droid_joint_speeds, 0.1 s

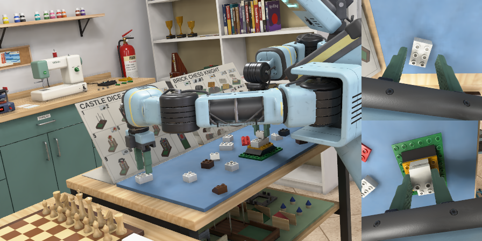R joints 133 14 -98 106 -80 82 1, 424 0 905, 1 0 -100, -100 1 -1, 31. L joints 125 47 -98 72 94 -87 -79, 613 380 876, 0 1 -100, -97 23 0, 47. Torso joints 353. Base. Camera -439 1209 1328, 70 -68 -23, -71 -69 -12

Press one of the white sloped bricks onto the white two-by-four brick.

[-0.01, 0.04, -0.01, 0.02, -0.02, -0.01, -0.02, 1.00, -0.12, -0.02, 0.00, -0.02, -0.05, 0.11, 0.00, 0.57, 0.000, 0.000, 0.000, 0.00]
